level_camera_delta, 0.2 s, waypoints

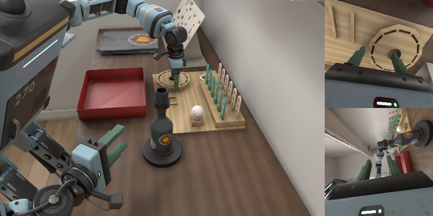R -101 441 461, 47 1 88, 0 100 -1, 44. L 51 648 1051, -1 100 -1, -11 1 99, 75. Base. Camera 695, 0 61 79, 100 1 0

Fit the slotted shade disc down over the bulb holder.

R500500500 L500509500501500499500
